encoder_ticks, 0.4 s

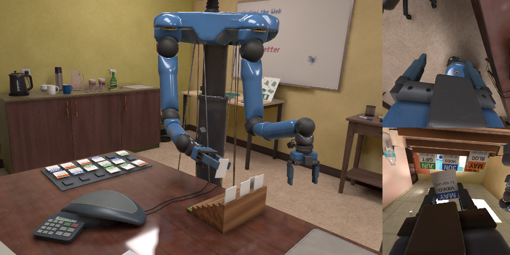R joints -31 11 79 77 -26 87, 570 185 183, 56 82 -10, -82 52 -25, 53. L joints 42 6 104 0 -104 -20, 384 490 88, 8 7 -99, 38 -93 -4, 94. Torso joints 678. Base. Camera 1621 357 598, -93 -26 -25, -28 96 3
1698,2177,2942,2923,1757,3043,53,2525,2117,3232,2046,863,1821,94,678,0,0,2048

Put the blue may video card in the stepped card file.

1643,2325,2670,3209,1803,2829,48,2525,2116,3234,2046,862,1821,94,678,0,0,2048
